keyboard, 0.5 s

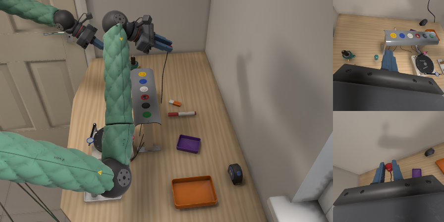R 15 640 971, 86 49 14, 5 19 -98, 20. L -260 797 1181, 80 59 -13, -15 0 -99, 0. Base. Camera 1078, 1 71 71, 100 -1 0

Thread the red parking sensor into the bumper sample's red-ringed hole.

R> a84 r9 w62 k6 q8 l8 x20
